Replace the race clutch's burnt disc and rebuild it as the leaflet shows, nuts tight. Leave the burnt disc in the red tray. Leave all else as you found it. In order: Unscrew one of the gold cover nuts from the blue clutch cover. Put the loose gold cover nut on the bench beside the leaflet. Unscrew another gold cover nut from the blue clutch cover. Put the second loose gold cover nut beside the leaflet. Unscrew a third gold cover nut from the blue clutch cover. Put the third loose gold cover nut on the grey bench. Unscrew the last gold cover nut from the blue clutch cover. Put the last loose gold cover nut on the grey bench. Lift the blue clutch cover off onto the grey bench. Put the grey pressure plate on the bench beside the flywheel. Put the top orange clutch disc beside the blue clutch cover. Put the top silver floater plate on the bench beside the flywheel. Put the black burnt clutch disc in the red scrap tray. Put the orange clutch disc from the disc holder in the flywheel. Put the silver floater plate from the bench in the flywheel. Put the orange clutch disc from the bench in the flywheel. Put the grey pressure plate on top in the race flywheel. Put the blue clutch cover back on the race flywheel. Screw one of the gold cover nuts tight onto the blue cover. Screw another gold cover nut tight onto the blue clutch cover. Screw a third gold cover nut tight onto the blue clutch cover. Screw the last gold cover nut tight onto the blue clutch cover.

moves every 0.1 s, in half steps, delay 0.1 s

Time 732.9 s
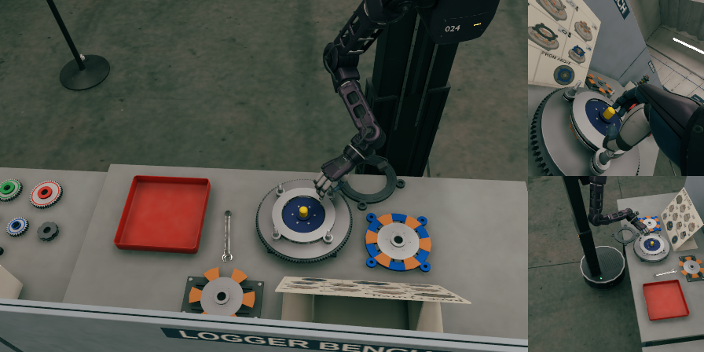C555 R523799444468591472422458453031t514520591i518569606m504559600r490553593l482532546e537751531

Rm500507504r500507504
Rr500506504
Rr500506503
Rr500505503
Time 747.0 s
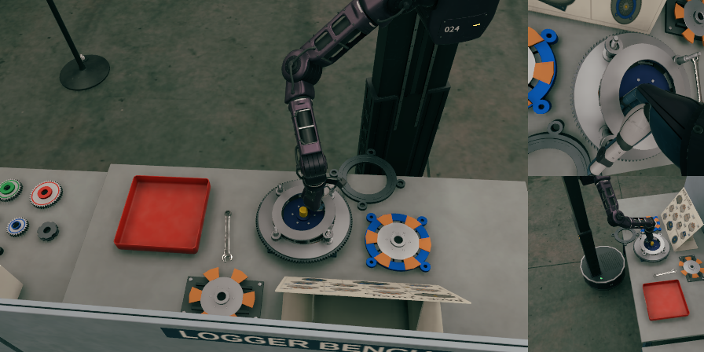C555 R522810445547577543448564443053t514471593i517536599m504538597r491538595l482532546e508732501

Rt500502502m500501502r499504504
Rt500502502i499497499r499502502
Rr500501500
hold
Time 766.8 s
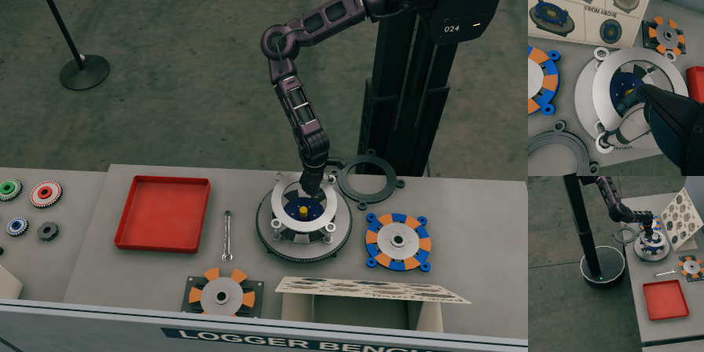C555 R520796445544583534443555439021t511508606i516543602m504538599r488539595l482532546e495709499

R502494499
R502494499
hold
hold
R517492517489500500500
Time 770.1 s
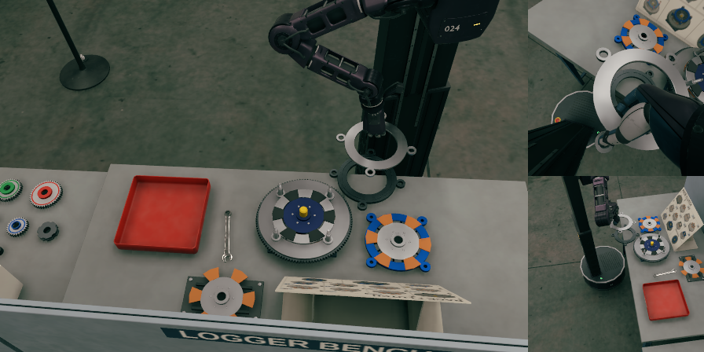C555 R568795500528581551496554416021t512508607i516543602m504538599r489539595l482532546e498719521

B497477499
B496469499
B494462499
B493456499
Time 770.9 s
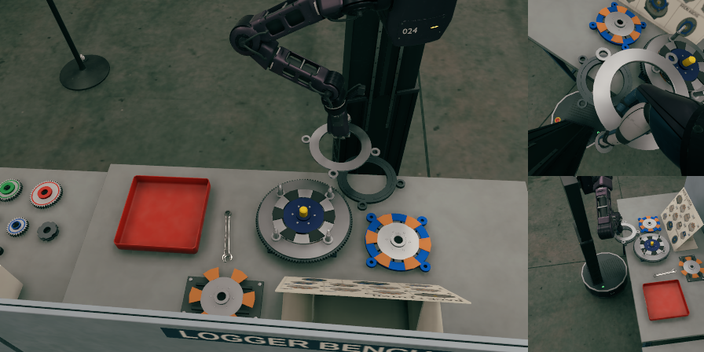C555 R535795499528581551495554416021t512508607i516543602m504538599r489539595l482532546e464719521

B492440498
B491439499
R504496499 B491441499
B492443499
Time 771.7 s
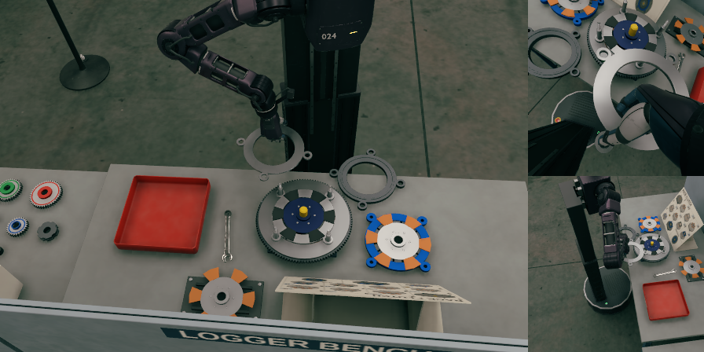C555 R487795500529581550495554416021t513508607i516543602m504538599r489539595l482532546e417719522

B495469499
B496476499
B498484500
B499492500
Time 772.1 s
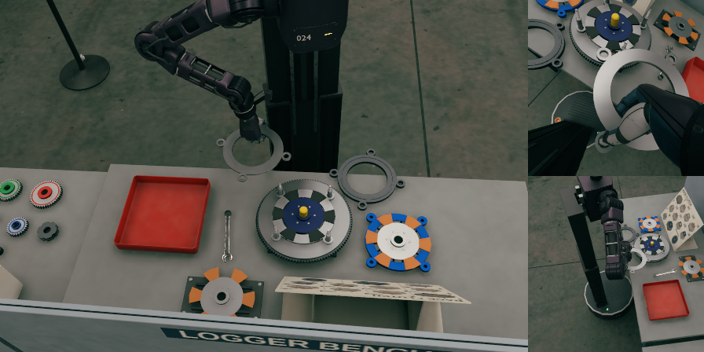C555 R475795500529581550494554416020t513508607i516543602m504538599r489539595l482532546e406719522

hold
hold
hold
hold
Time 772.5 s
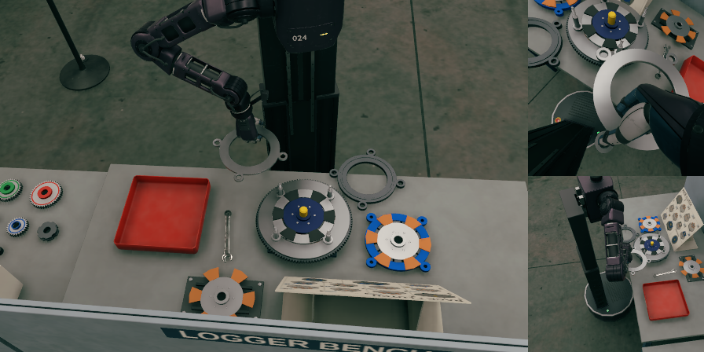C555 R474795500529581550494554416021t512508607i516543602m504538599r489539595l482532546e406719522

hold
hold
hold
hold
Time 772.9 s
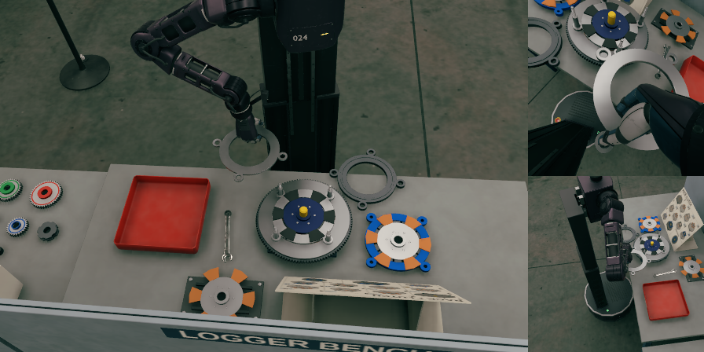C555 R474795500529581550494554416021t512508607i516543602m504538599r489539595l482532546e406719522

R498514501494498500500
R494534502494494500500
R491548504493494499500
R494548500493494499500
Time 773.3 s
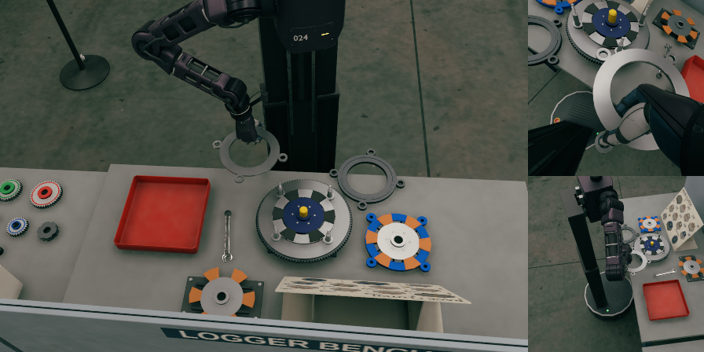C555 R473799500529582550496553415020t513508607i516543602m504538599r489539595l482532546e406720523

R496552500
R499556498
R502558499
R501558497
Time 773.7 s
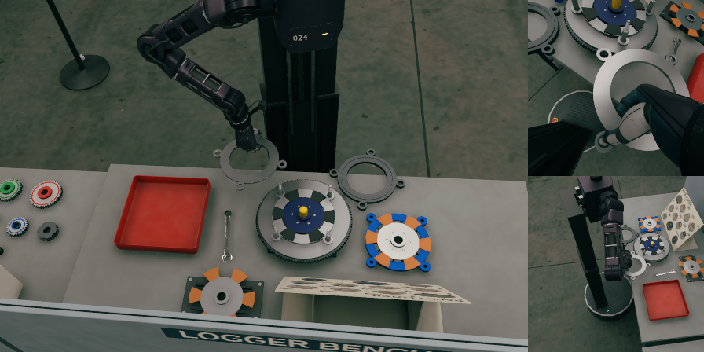C555 R472811501529582550499552415020t513508607i516543602m504538599r489539595l482532546e410726524

R501558497
R501554497
R502534499
hold
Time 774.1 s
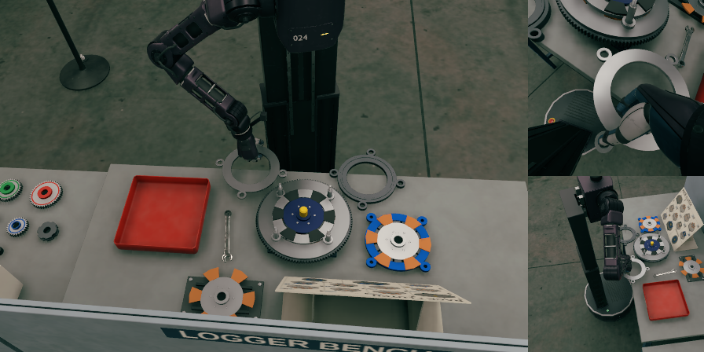C555 R472823501529582550499552415020t513508607i516543602m504538599r489539595l482532546e415732525

hold
hold
R501500497498500501500
R500506496
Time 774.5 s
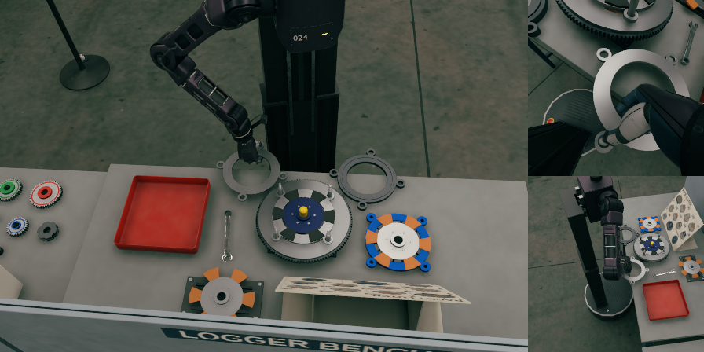C555 R472824501529582550499552415020t513508607i516543602m504538599r489539595l482532546e415732525

R499510496501498502500
R499510496501498502500
R500510496
R501510497
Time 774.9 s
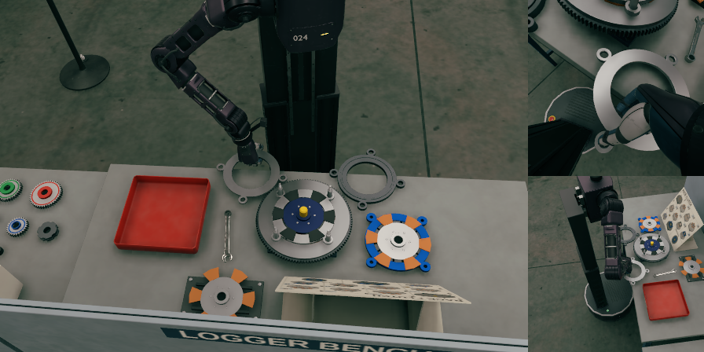C555 R471826500528580552500554416020t513508607i516543602m504538599r489539595l482532546e416733523

R502510499498498501500
R503508501503498503500
R504504499507498512500
R505502496506498521500
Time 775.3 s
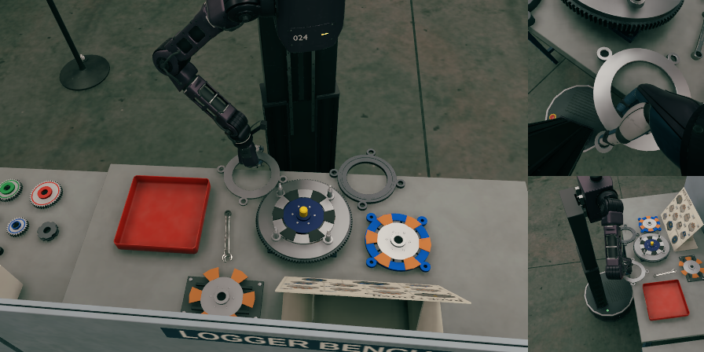C555 R472829501526579555500557418019t512509607i516543602m504538599r489538595l482532546e417735521

R503500497503498518500t501510500
R503498497t502509499
Rt502508499
Rt502507499
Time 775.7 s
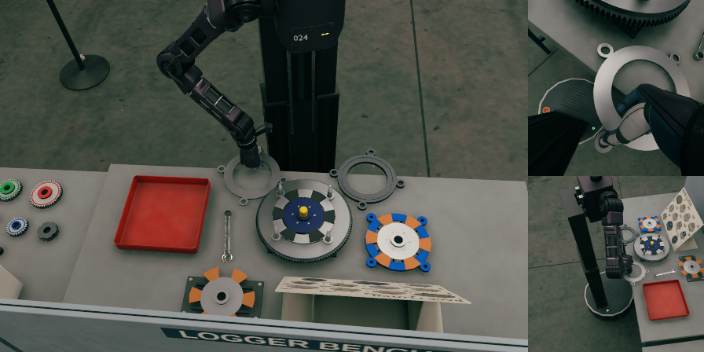C555 R472829501520580557496559419019t512508606i516541601m504537599r489539595l482532546e419737521

hold
Rt502507499
Rt500493499i500500501m500500501r500501500
Rt503483498i500500501m500501500r500501500
Rt508481498i500500499
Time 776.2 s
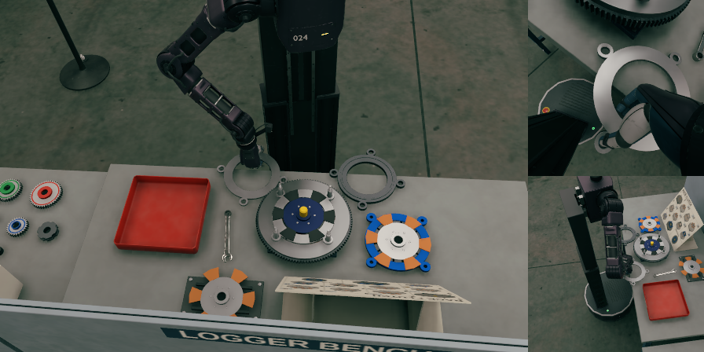C555 R472829500520580557496558419022t512505605i516542602m504537599r489539595l482532546e419737521

R502500499504500500500t505481496i500498499m500499499r500498499
R502500499t499482492
R502500499t495485492i500498499
Rr501498499
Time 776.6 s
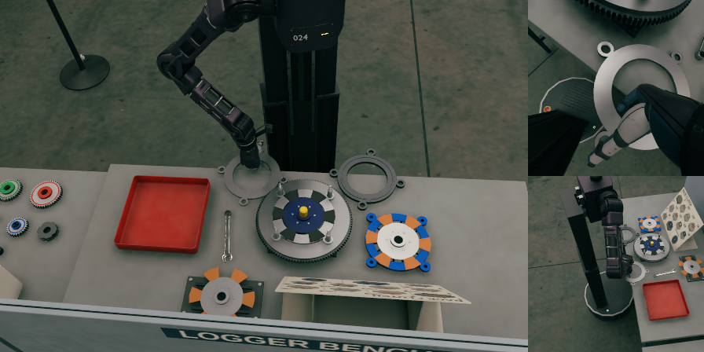C555 R472829501520579558496560420050t515478598i516543602m504539600r488540596l482532546e419737521

hold
hold
Rm500497498
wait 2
R502502499498500501500
R502506499494500502500
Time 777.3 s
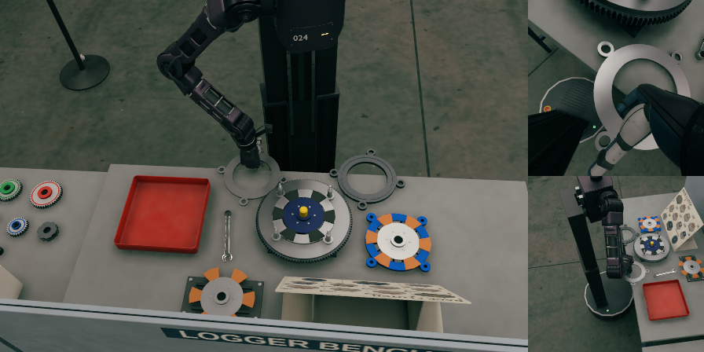C555 R472829501520579558496560420054t513474595i516542601m503539600r488540596l482532546e419737521

R502508499490500502500
R502506499486500503500m501499499
R501504497484500504500r501498499
R501502497484500504500r500499499
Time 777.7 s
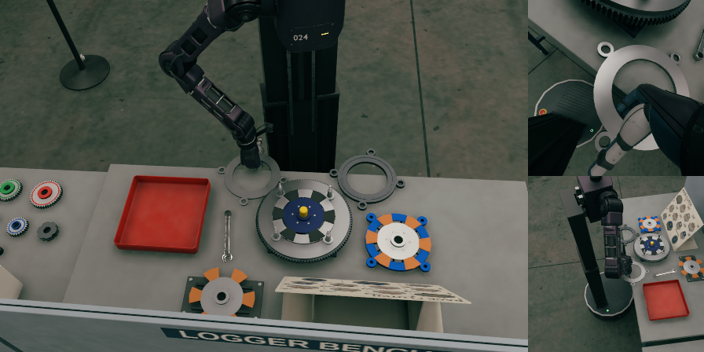C555 R472831501519582554496555417053t513474595i516542601m504537599r488539596l482532546e420738523

hold
R502500499496500501500
hold
hold
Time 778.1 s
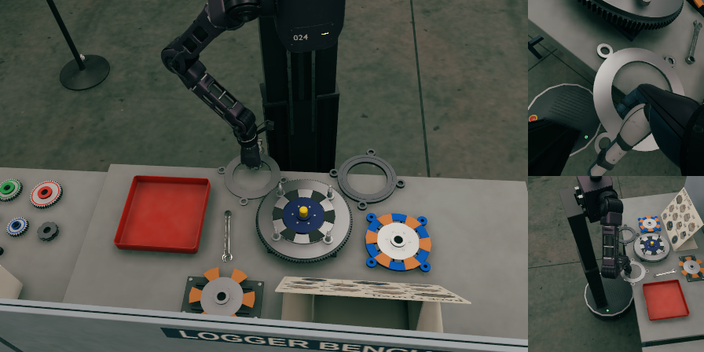C555 R471831500518586548495549413053t513474595i516541601m504537599r489539595l482532546e421738527

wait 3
R501500497
hold
hold
Rt501503502i502504503m501511507r499507505
Rt501505504m501513507
Ri501504503m501513507
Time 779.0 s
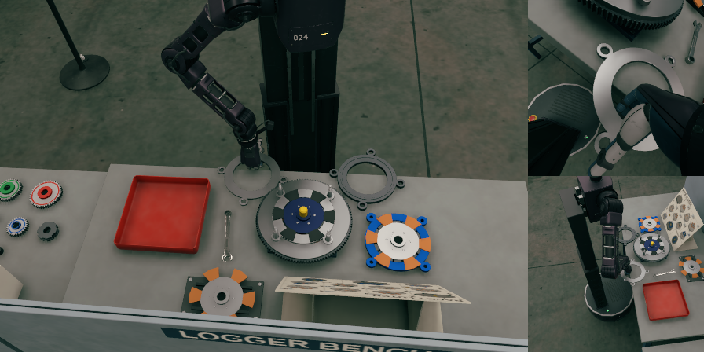C555 R471831501517586548495549413054t513475596i517543602m505540602r488542597l482532546e421738527

Rt500503502i501504502m501514506r501505503
Rm501514505r502503503
Ri500502501
Rm500507501
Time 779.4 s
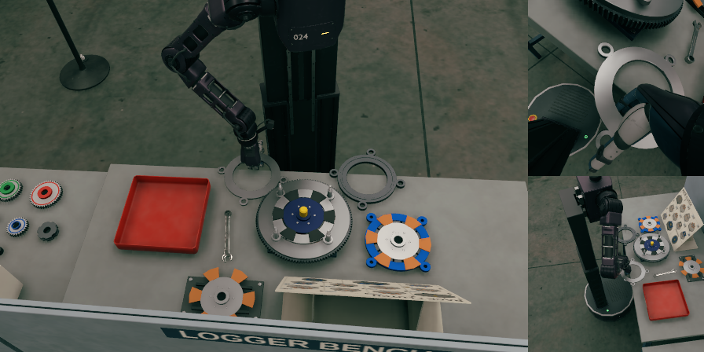C555 R471831501517586547494549413056t513481600i518547605m506551608r489548602l482532546e421738527

R503502490500500500500m500506500
hold
hold
Rm497508500
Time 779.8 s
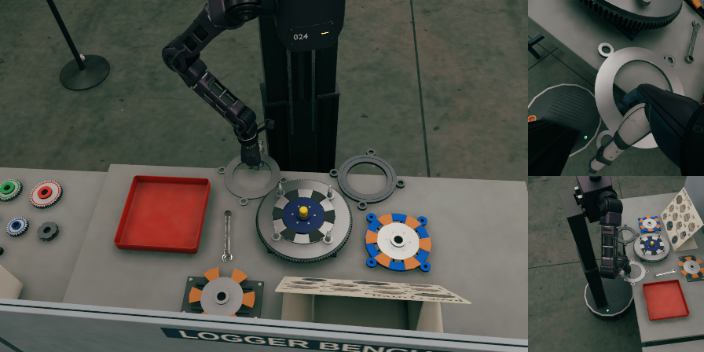C555 R472831501517587547494548412056t513480599i518548605m505549607r490548603l482532546e422738528

hold
hold
hold
hold
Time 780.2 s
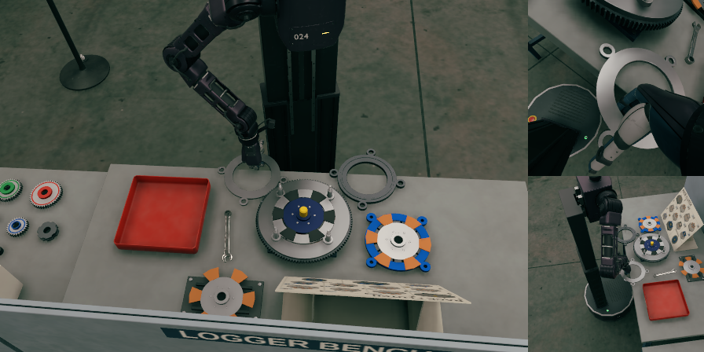C555 R472831501517587546495548412056t513480599i518548605m504549605r490548603l482532546e422738528

R496502489m500506501
Ri501501500
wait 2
R497500488496502506500i499500500
R497498488487504512500i499499500m499505501
R497494488481504516500e516504530
R499492487481504516500
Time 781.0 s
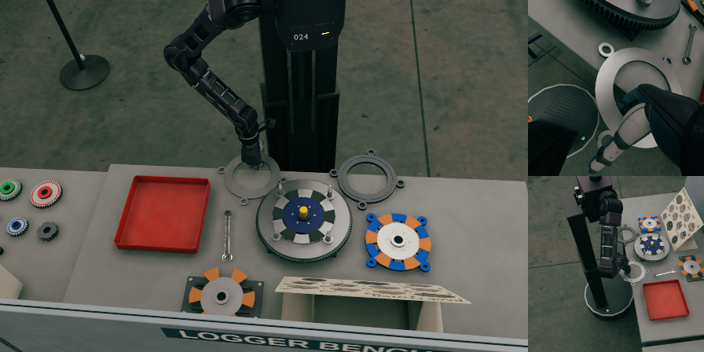C555 R472831501515589543492545411056t513480599i518548605m504548605r490548603l482532546e423738530

R500490483483502511500
R499486481487502505500
R499478481494500502500
R498464486502500499500m500504501
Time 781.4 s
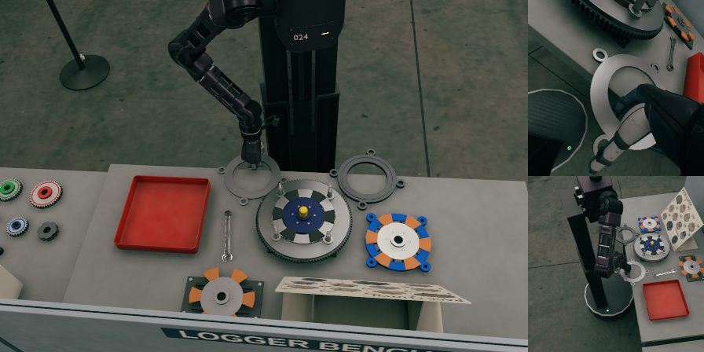C555 R471829498508594532487533406057t513479599i517548605m503551605r490548603l482532546e425738535

R500440489m500503501
R501424493
R503442497
R502474499501500502500
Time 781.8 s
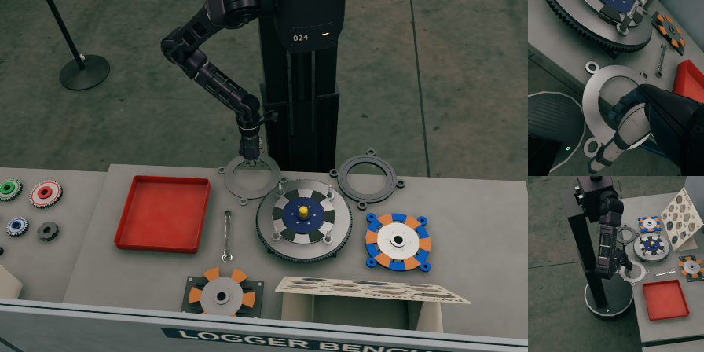C555 R470819496509594533488534407059t513479599i517548605m503554606r490548603l482532546e420734534

hold
hold
hold
Rt499510504i496535500m501482478r502483478l500501503
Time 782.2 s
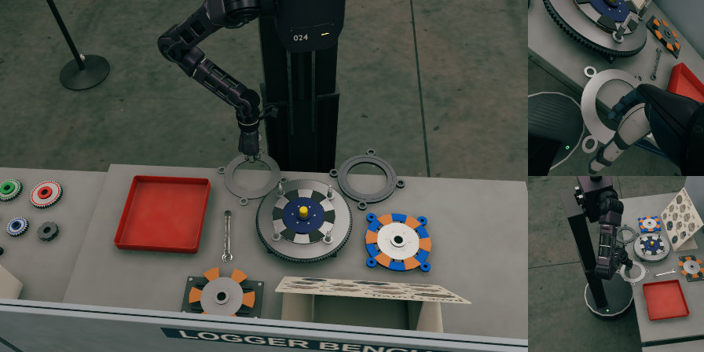C555 R470816496508594533487534407059t513479599i517548605m503554606r490548603l482532546e419733534

Rm502484459r502486457
Ri497531499m501487461r502490459l500501503
Ri498514497r500501475l500500502
Ri499508498m501499493
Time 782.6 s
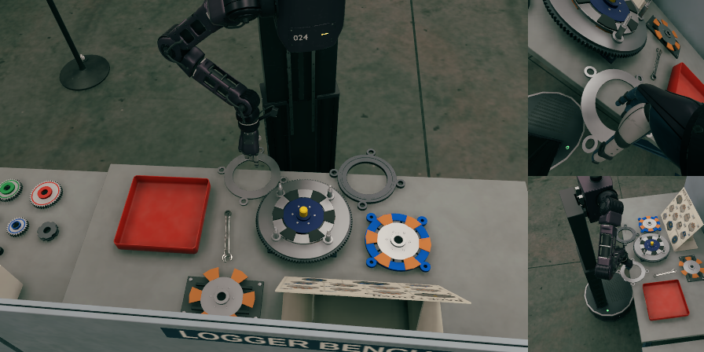C555 R470816496508594533487534407059t513489603i514585605m505537565r492533559l482533549e419733534

Rm501500497r500501497l500500501
Rr500500499
Rr500500499
Rr500500499
hold
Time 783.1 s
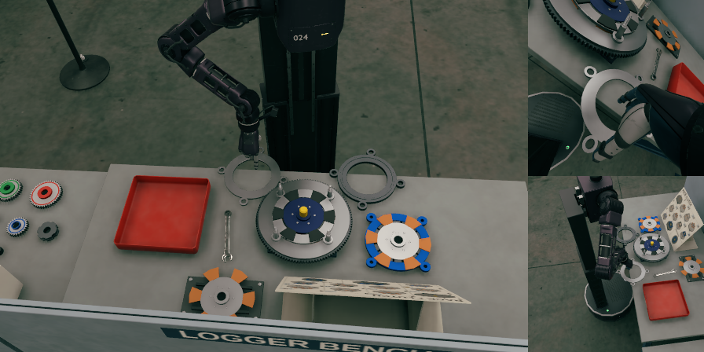C555 R470816496508594533487534407061t512490603i513589604m506537562r492533556l482533550e419733534

R502494499t500506501i499495501
R502470499t500511499i499489497
R504444499t501515493i500489495
R504430494t500514487i500487486
R507434486500502500500t501511494i500492497e478480487
